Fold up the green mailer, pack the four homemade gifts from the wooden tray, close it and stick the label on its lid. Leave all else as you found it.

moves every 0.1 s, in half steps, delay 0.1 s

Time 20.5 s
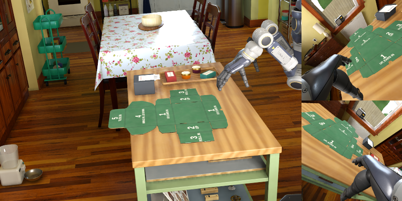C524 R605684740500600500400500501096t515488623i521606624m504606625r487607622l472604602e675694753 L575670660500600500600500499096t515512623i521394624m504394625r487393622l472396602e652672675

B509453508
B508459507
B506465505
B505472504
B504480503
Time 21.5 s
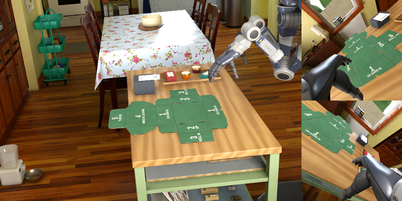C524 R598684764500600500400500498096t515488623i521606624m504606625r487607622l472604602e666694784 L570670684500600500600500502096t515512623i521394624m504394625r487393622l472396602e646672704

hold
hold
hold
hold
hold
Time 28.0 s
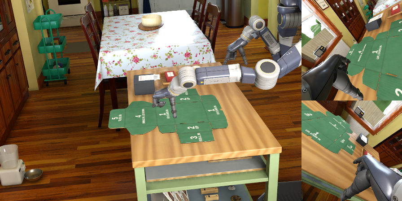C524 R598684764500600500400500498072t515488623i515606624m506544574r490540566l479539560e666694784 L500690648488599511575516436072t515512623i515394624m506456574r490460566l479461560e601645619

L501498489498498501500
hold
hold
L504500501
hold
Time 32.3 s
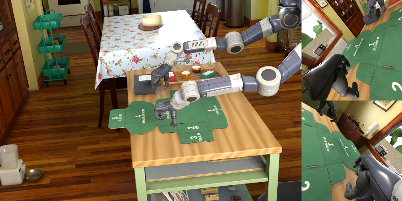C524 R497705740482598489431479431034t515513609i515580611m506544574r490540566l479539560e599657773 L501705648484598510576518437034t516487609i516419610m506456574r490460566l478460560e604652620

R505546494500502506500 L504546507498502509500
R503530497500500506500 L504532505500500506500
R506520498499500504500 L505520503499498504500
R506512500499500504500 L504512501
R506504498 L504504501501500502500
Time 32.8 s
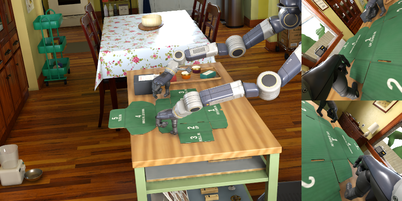C524 R497715739478597489431476431034t515513609i515580611m506544574r490540566l479539560e601662770 L500715650479597510574522437034t516487609i516419610m506456574r490460566l478460560e605658622

hold
hold
hold
R503498491 L503500511
R504498480 L504500520
R505496482e495494497 L504498520t500500501
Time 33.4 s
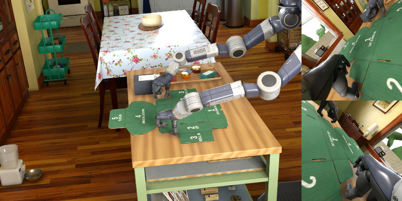C524 R497715738477597488432475431034t515513609i515580611m506544574r490540566l479539560e601662770 L500715650479597510574523437034t515487609i516419610m506456574r490460566l478460560e605658623

R505488490499500498500 L504490513499500498500
R503476491500500494500 L502478512500500494500
R503464489500500492500 L502464514502500493500
R503454482498500492500t504502499 L502452520505500494500t504498499
R507450475493502496500 L504446528508500500500e493480490
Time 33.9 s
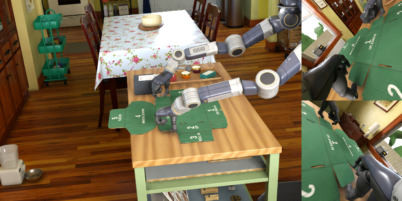C524 R497711735480597489431478431035t512512610i515580611m506544574r490540566l479539560e600660770 L500712653482598509575520437035t512488611i516419610m506456574r490460566l478460560e604656623

R507450462486502502500t505502499 L503448539512500507500t506497498e504496486
R507460454481502508500t506502499 L504458549517498514500e514518490
R507472441479502515500 L503472564521498521500t507498499e520536496
R509488433477502522500t506500501 L501486573522498525500
R510506428474502525500 L504508574523498527500t505501502
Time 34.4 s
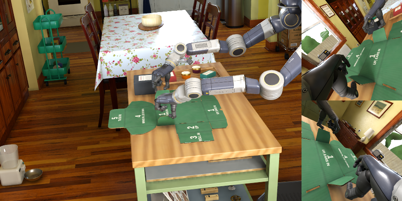C524 R497698725475594478432467435032t515516607i515580611m506544574r490540566l479539560e601662772 L500698663473594521573534440031t515484607i516419610m506456574r490460566l478460560e607657619

R509524433476502524500t504497503 L504526570523496527500t504504503
R507536448481504520500t501497502 L502532556519496521500t502504502l501501500
R509540462488502514500t500498501 L504538541511498515500t500503501
R508544479t498498501 L507544523t498502501
R505542490t498498500 L505542511t497501500
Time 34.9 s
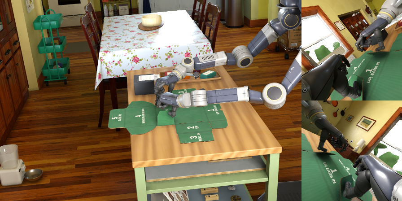C524 R498704709458583462439444445033t519514610i515580611m506544574r490540566l479539560e609675764 L499704679455582535565557449034t520487609i516419610m506456574r490460566l479461560e613672627

R503528497t497498500 L503528503t497501500
L502510499t497501500
R501488504t498499500 L501492496
R499466511 L502470491
R499438519e497492532 L503440482t498501500e500482465
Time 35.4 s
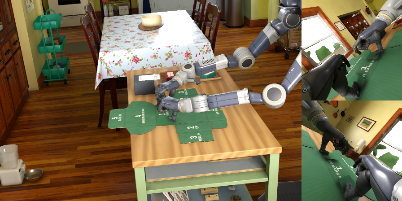C524 R499709708458582462439443445034t516513610i515580611m506544574r490540566l479539560e609675761 L500709680455582535565557449034t517487610i516419610m506456574r490460566l479461560e613674631

R504422526500500500500e493482540 L505420474500500500500e494468454
R503422537510498491500 L504420463493502490500
R502436548519496480500t500501500 L505436455483504478500t500499500
R510464560522494477500 L514464443480506477500
R525490568519490480500 L529488437482510480500
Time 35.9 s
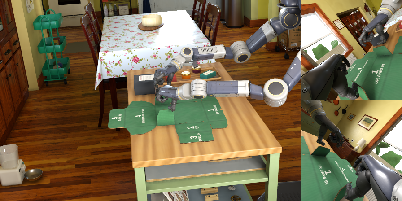C524 R498692717464587467436452440035t515512610i515580611m506544574r490540566l479539560e605668772 L500692672462587530568548445035t515487610i516419610m506456574r490460566l479461560e610663618

R547500573516484485500 L554500429483518484500
R570502581515476487500 L577502424485524486500e530488447
R597508592514470490500 L602508417488530487500e547500442
R607510593510466491500 L614510413491534490500e557510445
R589512573507472494500 L595510434496528493500e549510460
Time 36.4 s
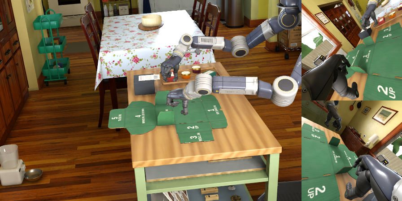C524 R514692739482596478443472423034t515513610i515581611m506544574r490540566l479539560e610667785 L517692651480596521563528427034t515487610i516419610m506456574r490460566l479461560e617658604

R561510549503480497500 L563510458499520496500
R530506522 L530506481
R508504506499496498500 L509502495499504498500
hold
hold
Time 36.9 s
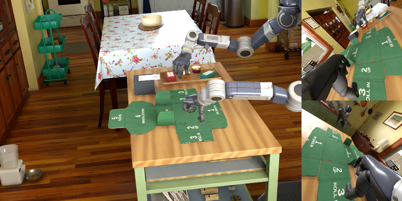C524 R528694750488597479455476414034t515513610i515581611m506544574r490540566l479539560e617670792 L532694640487597521552525418034t515487610i516419610m506456574r490460566l479461560e626660598

hold
hold
hold
R500500500
hold
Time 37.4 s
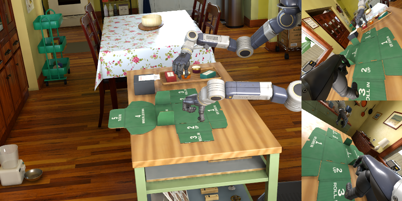C524 R528694750489597478455476414034t515513610i515581611m506544574r490540566l479539560e616670791 L532694640487597521551524418034t515487610i516419610m506456574r490460566l479461560e625660598

hold
hold
L504500501
Re499490502 Le497496505
Re500484500 L502500499e498490507
R502500501e501480496 Le498484509
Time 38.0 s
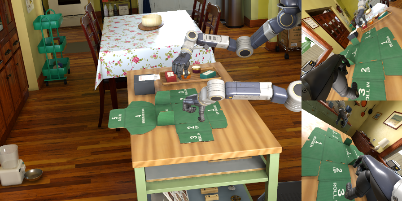C524 R527694750489597478455476414034t515513610i515581611m506544574r490540566l479539560e616669792 L532695640487597521551524418034t515487610i516419610m506456574r490460566l479461560e626660598

Re502480493 Le498482509
Re502478491 Le498480509
R502498499e500478492 Le498482509
Re498482494 L502498501
hold
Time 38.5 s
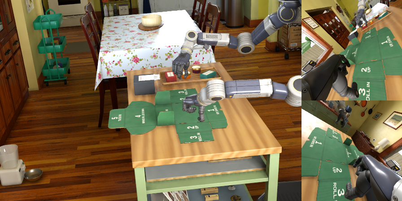C524 R527694750489597478455476414034t515513610i515581611m506544574r490540566l479539560e617664790 L532695640487597521552525418034t515487610i516419610m506456574r490460566l479461560e626655600

hold
R502498501
hold
hold
R501504516 L502504485
R500514534 L500514466
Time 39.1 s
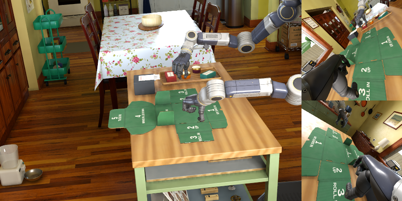C524 R527695750489597478455476414034t515513610i515581611m506544574r490540566l479539560e618663790 L532695640487597521551524418034t515487610i516419610m506456574r490460566l479461560e626655600

R499524544 L501524456
R500534548 L501534454
R500542542504500499500 L502542460497500497500
R500546529509500495500 L502546472493498496500
R501540516511500495500 L503540482491500497500
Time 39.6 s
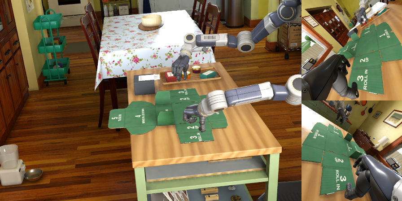C524 R527703761489597479455477414034t515513610i515581611m506544574r490540566l479539560e617662791 L532703630488597520552523418034t515487610i516419610m506456574r490460566l479461560e625655601

R501532510510500497500 L503532491490500495500
R501520504506500498500 L503520495
R502510501504500499500 L502510499498500499500
R502502499502500499500 L502504501498500499500
hold
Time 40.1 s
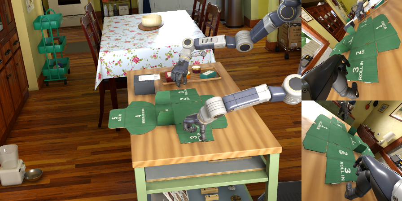C524 R526711764492599486454484413034t515513610i515581611m506544574r490540566l479539560e615661790 L532711626491599514553516417034t515487610i516419610m506456574r490460566l479461560e623655603

hold
hold
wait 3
L501498502
hold
hold
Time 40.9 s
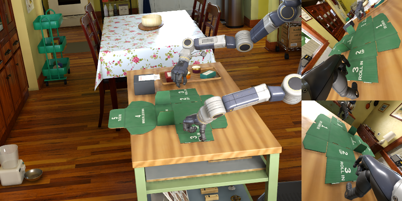C524 R526711764493599486454484413034t515513610i515581611m506544574r490540566l479539560e615661790 L532711627492599513553515416034t515487610i516419610m506456574r490460566l479461560e623655603

hold
R502520499 L503520503
R502538499 L502538506e488504514
R502530499 L502530506e489500512
hold
R503502495 L502504506
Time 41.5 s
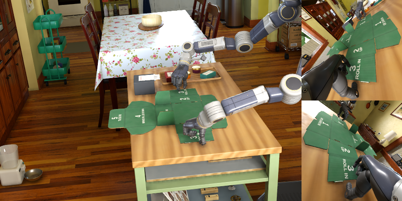C524 R526716764493599486454484413034t515513609i515581611m506544574r490540566l479539560e615661788 L531716627492599513553515417033t515486609i516419610m506456574r490460566l479461560e622655605

R501502489 L502504512
R501502483 L501504518
R504500478 L503502522
R505496482t501499500 L503498518t501501501
R504492486 L503494516
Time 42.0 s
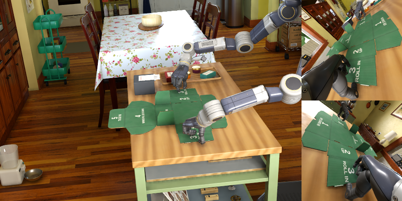C524 R526716761492599487454485413035t513512610i515581611m506544574r490540566l479539560e615662787 L531716630492599512553515416034t513487609i516419610m506456574r490460566l479461560e622656606

R503484489t504502499 L502486514t504499500
R503474489 L504474513504500501500t505497499
R504462484496500501500t505504498e503496510 L503462516505500503500
R506454479492500502500t505505498e505498509 L502454520507500504500t506495497
R506452473489500505500t506506498e505502503 L502452529510500505500t506495497
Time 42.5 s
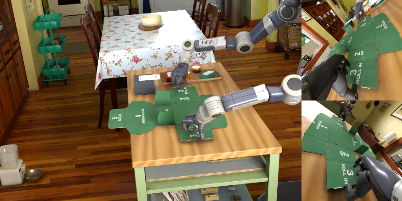C524 R526711760492599486454484413037t513510611i515581611m506544574r490540566l479539560e616662789 L531711631491599513553516416037t512490611i516419610m506456574r490460566l479461560e623656604

R506454465487500506500t506506497e508508498 L503452537512500507500t507494497
R505462455490500503500t507506497e503508495 L502460548
R504472444494500500500 L501472558506500500500t507495498
R504486436 L499486567
R504500430t505500501 L499500573t505499501e495508512
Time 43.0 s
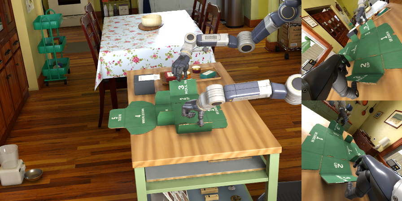C524 R526698752488597479455476414031t516516607i515581611m506544574r490540566l479539560e617663790 L531698639487597519552523418031t516484607i516419610m506456574r490460566l479461560e624655602

R507514427 L500516577t504501502e494512516
R506524431t503497503 L502526570t502504503e495516518
R504514465t501494503 L504514532t500507503
R502480501t499496502 L501478498t499504502
R505452517t497497502 L505452482t498503501
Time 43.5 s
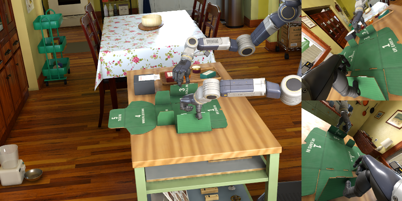C524 R527700736490597479455477414032t520515609i515581611m506544574r490540566l479539560e616665785 L530700655488597520552523418032t520485609i516419610m506456574r490460566l479461560e623657605

R508440514t496498501 L507442488t497501501
R513456502500502500500 L502458499499502502500t497500500
R524480491502506499500t498501500 L496480516495506504500
R555498469503514497500t499501499 L489496541486514508500
R588502446505522496500e565552501 L484502565479524515500t499499499e458476525
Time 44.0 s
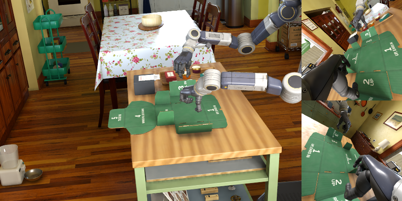C524 R530689738489597480453477415035t516512610i515581611m506544574r490540566l479539560e618665788 L530689654486597519550523417035t516488610i516419610m506456574r490460566l479461560e622653603

R617504429507530496500 L480506585472530519500
R632502418507532494500 L479508596468532520500
R619500422505530494500 L481510589472530519500
R590500439503524497500 L483508570479524515500
R555500462503514497500 L489506541486514510500
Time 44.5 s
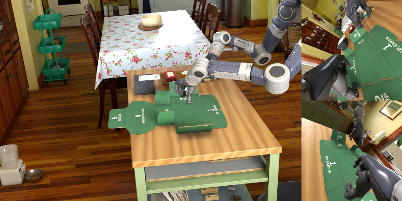C524 R559690720489599488431484429034t515513609i515581611m506544574r490540566l479539560e638681782 L523691675473596500523507403034t515487609i516419610m506456574r490460566l479461560e609647614

R523500485 L496502516
hold
R502500501500500500500
R502498501
hold
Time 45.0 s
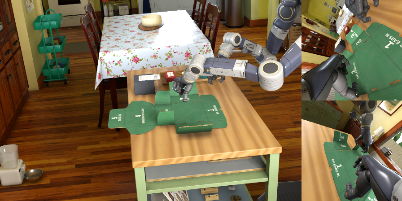C524 R566690715489599490427485434034t515513609i515581611m506544574r490540566l479539560e642684778 L521692680469595496517501401034t515487609i516419610m506456574r490460566l479461560e606646618

Lt500501501i500499502m500500501
Lt502505508i500493509m499499513r500500503l500500501
Lt502513513i502484514m498486535r499497528l501504514
Lt498520512i504478510m498455547r497470552l498488540
Lt497519506i505484504m499447535r496442549l494455546
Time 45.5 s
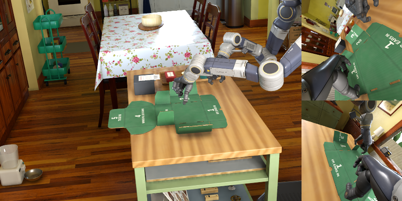C524 R566690715489599490427485434034t515513609i515581611m506544574r490540566l479539560e642684778 L522692680469595496517502401053t517496620i516405623m505450601r490461585l480465569e606646618

Lt501512501i504493500m500458514r499444525l492434525
Lt501505499m500476501r501467504l492449502
Lm500488499r501484498l499476492
Lr500491498l500492496
R503504495 L503504503m500498500
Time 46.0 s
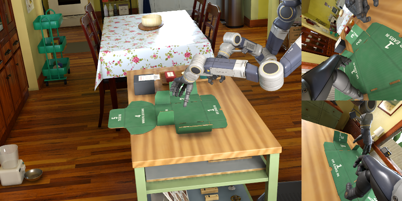C524 R566690715489599490427485434034t515513609i515581611m506544574r490540566l479539560e642684778 L522692680469595496517502401096t516512623i521394624m504395625r488397623l471399604e606646618

R502516479 L502520514l500497498e493500512
R503532461 L497542526500502500500
R503554447 L495564539
R504570444 L496576543
R503574468 L497568532l500501501
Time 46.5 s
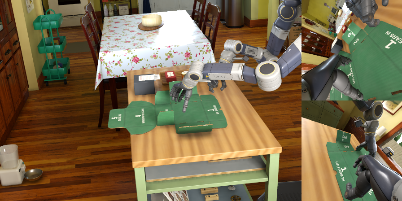C524 R566700706490599490427486433034t515513609i515581611m506544574r490540566l479539560e643685775 L521703687469595497516502401096t515512623i521394624m504394625r488393621l472396602e605648623

R501564489e524510491 L501554516500500500500
R502538499 L504540505l501500500
R502514501 L502526501l500499500
L503520497
hold
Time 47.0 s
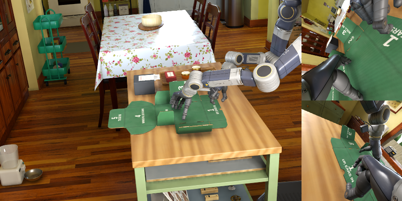C524 R566711703489599490427485434034t515513609i515581611m506544574r490540566l479539560e649687772 L520713690469595497516502401096t514514622i520394624m504394625r488393621l472396602e604653631

Lt501498501
Lt502498501i502500500
Lt502497501
Li502500500
L501520498t502496501
Lt503496501
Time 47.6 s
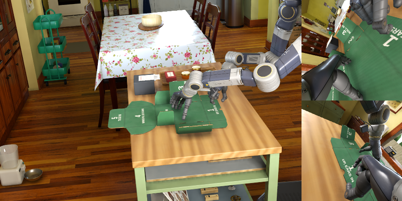C524 R566711703489599490427485434034t515513609i515581611m506544574r490540566l479539560e648687772 L520713690469595497516502401096t514514622i520394624m504394625r488393621l472395602e604653631

R496502501 Li502501500
Lt503495501
Lt503494502i502501501
R498500501 Lt503493502i502502501
hold
Lt503494501i502502501
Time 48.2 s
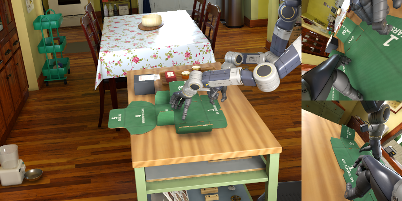C524 R566711703489599490427485434034t515513609i515581611m506544574r490540566l479539560e648687772 L520713690469595497516502401096t515514622i521393624m504394625r488393621l472395602e604653631

R500500500 Li502503501
hold
R500508500
R498526501 Lt502495501i501505501
R498534501 Li501506502
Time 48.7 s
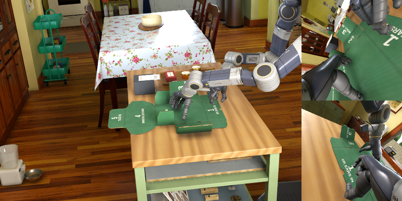C524 R566712703489599490427485434034t515513609i515581611m506544574r490540566l479539560e648687772 L520713690469595496516501401096t515513622i521392623m504394625r488393621l472395602e604653631

R498520501 Li501508502
R498506501 L506520498i501510503
R494502500 L508522500i501511503
R487502500 L514524498i501513504
R481502499 L520526498i502514504
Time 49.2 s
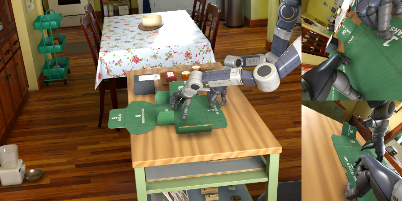C524 R565716703489599490427485434034t516513609i515581611m506544574r490540566l479539560e649687771 L520713690469595497516502401096t514514622i520393623m504394625r488393621l472395602e604653631

R479502500t500500501 L523528499i503516504
R484500501499500502500 Lt508495502i504515504
R487496500497500505500t496504500 L514528498t510496502
R489488499495500506500t494505499 Lt511496501
R489478499493498511500t493506499 Lt513496502
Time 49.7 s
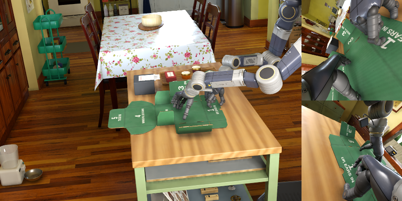C524 R562715703489599490427485434038t520509611i515581611m506544574r490540566l479539560e646686772 L522714691467594498517503401096t509513622i517397624m504394625r488393621l472395602e606655629

R489468499490496516500t492507498 Lt514496502i506512503
R487460500491492519500t491509497 Lt515496502
R485456498492488523500t490510495 L509528495t516496501i507512503
R480454498492482528500t490510495 L507528494t516496501
R482456495491474532500e499494523 L503526495t515495501i508511503
